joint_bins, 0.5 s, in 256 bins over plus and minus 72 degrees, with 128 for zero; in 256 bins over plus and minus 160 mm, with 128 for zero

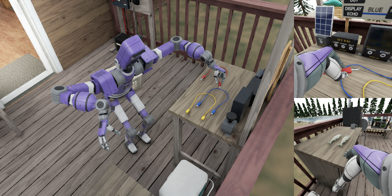R joints 50 111 -5 134 -117 72 -48, 481 -381 155, 54 19 -82, 34 -94 0, 96, tips 15 -12 123, 21 106 124, 4 106 125, -13 107 122. L joints 101 95 -66 95 80 -42 65, 542 523 75, 42 -39 -82, -68 -73 0, 5, tips 15 -31 124, 16 -57 125, 6 -45 63, -10 -43 55. Torso joints 296. Base. Camera 1241 -599 1256, -58 38 -72, 62 78 -10

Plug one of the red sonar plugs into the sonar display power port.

128 128 128 128 128 128 128 255 128 128 128 128 128 128 128 128 128 128 128 128 129 111 133 140 79 92 194 0 128 128 128 128 128 128 128 128 128 128 128 128 128 128 128 128
